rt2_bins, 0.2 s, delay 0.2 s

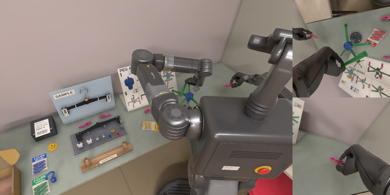R 574 -243 982, 23 27 -94, 95 12 27, 8, tips 16 30 124, 16 62 126, 7 44 67, -10 42 59, -22 41 54. L 476 81 1064, 63 55 -55, -12 76 63, 0, tips 15 -36 124, 16 -56 125, 7 -45 63, -10 -43 56, -22 -42 51. Base. Camera -364 306 1709, 73 2 -68, 4 -100 1

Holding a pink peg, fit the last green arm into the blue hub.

0 128 128 128 128 128 128 255 128 128 128 128 128 128 128 128 128 128 128 128 128 128 128 133 105 122 150 119 111 255 128 128 128 128 128 128 128 128 128 128 128 128 128 128 128 128 128 128
